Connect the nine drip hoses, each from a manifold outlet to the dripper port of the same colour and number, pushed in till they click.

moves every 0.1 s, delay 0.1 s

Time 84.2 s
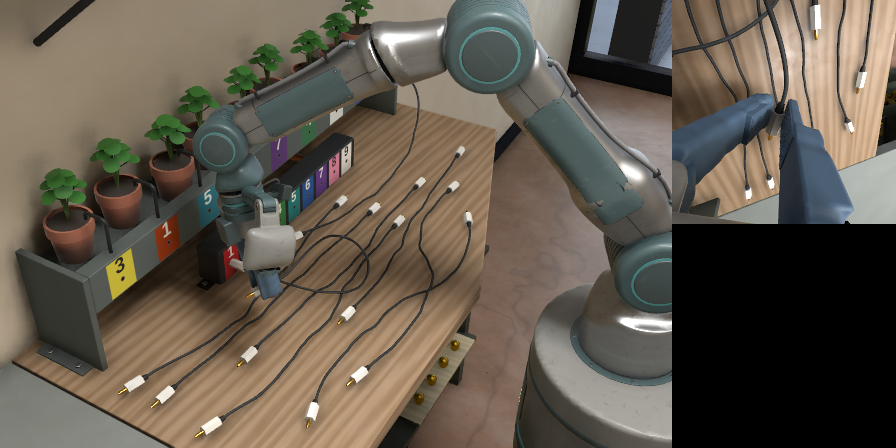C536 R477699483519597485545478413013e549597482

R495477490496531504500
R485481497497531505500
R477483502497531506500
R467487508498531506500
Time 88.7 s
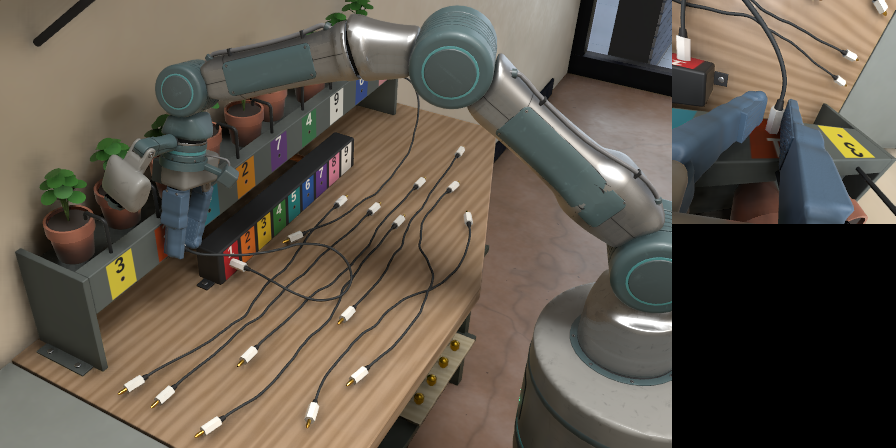C536 R440690493486596475452471417020e540607490

hold
hold
hold
R504492499
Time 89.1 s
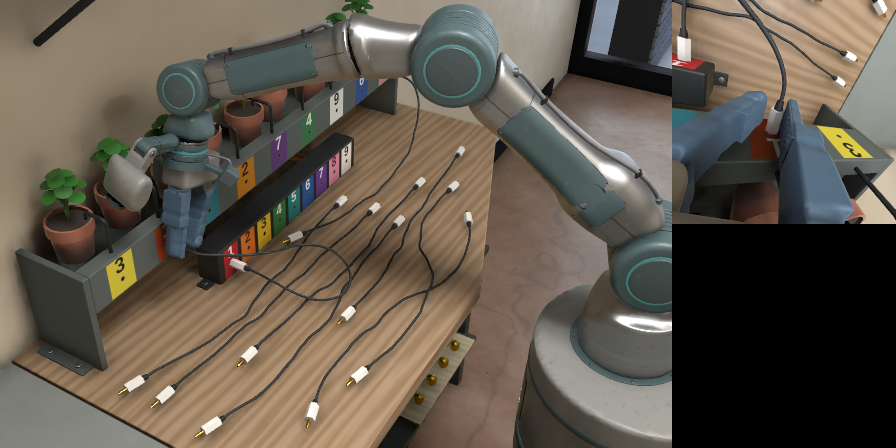C536 R441689493485596475453471417020e541606490

R508484498500499500500
R516480495500494500500
R524483491500488500500
R533488483500481500500
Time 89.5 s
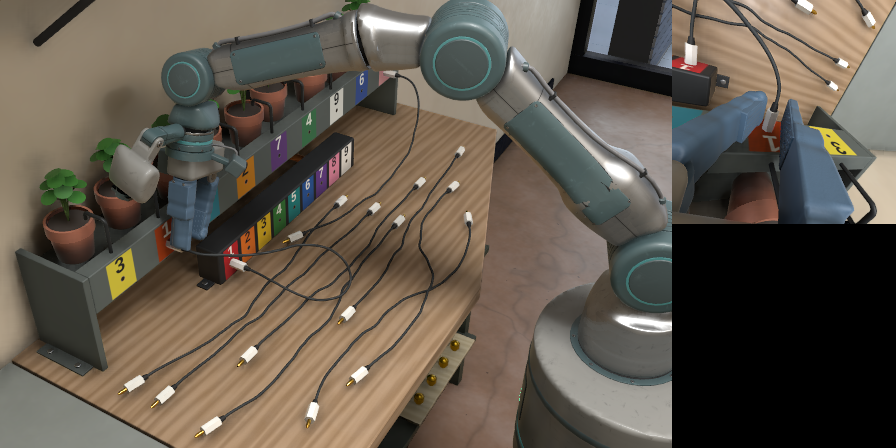C536 R445684492487596474457471414020e544603489

R539492477500475500504
R541497474500472500500
R539503475499471500500
R535508477499471499500
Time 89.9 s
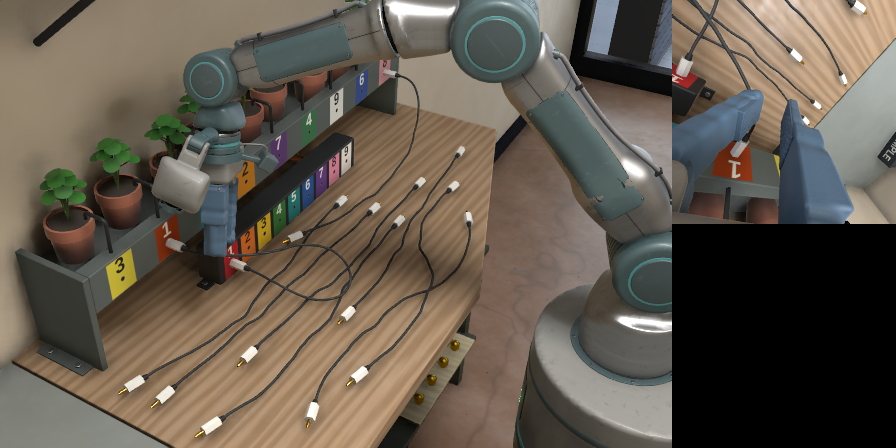C536 R459682483495596472489471405024e552596486

R530512480500470499500
R524515482500470499500
R520519485500471499500
R514522488500471499500
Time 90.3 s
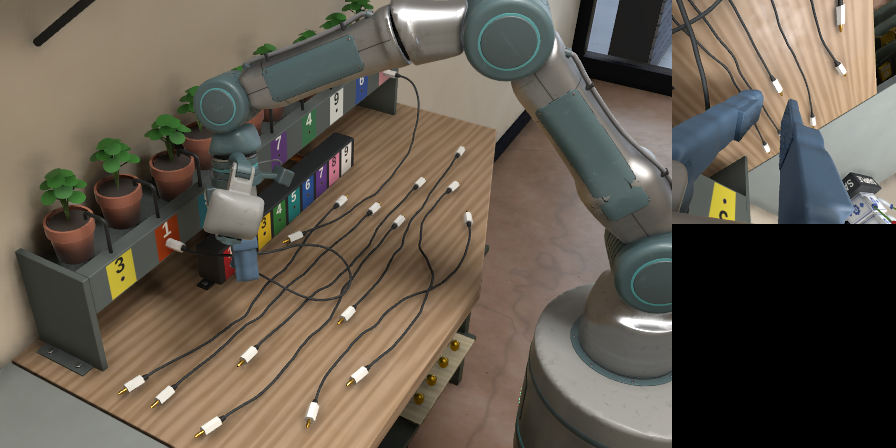C536 R470688475508596472528471408024e554593482

R509524491500471500500
R504526495500471500500
R500528498499471500500
R497529501500472500500
